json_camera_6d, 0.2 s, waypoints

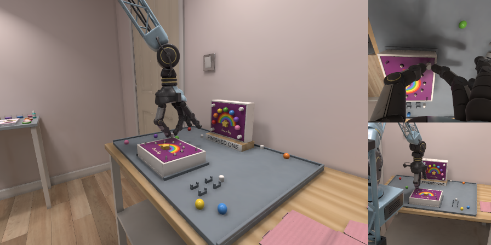R -48 33 694, 4 97 23, 81 -17 56, 11, tips 0 -20 175, 30 110 167, 0 14 177, -30 115 165. Camera 280, -1 -98 -22
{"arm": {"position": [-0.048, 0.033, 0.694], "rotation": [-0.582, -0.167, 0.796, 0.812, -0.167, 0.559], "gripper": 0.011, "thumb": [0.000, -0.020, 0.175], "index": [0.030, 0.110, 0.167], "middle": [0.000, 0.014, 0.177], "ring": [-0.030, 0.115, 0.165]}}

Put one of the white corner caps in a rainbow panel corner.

{"arm": {"position": [-0.048, 0.040, 0.696], "rotation": [-0.582, -0.167, 0.796, 0.812, -0.168, 0.558], "gripper": 0.000, "thumb": [0.000, -0.019, 0.175], "index": [0.030, 0.111, 0.168], "middle": [0.000, 0.012, 0.176], "ring": [-0.030, 0.117, 0.164]}}
